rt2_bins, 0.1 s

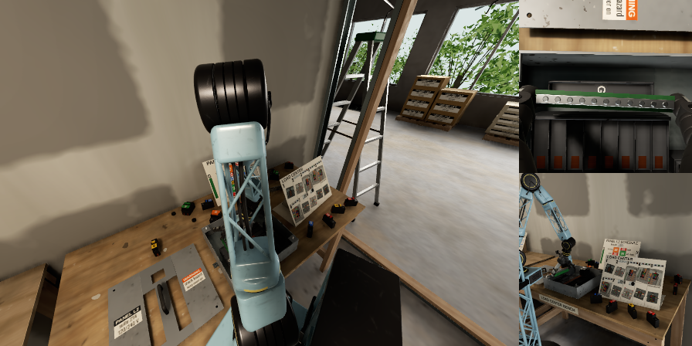R 339 -184 105, 18 43 -88, 92 -39 0, 143, tips 0 -84 177, 30 125 156, 0 82 179, -30 123 158. Base. Camera -12 129 834, 44 -70 -56, -84 -54 0

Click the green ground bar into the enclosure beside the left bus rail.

0 128 128 126 128 128 128 39 128 128 128 128 128 128 128 128 128 128 128 128 128 128 128
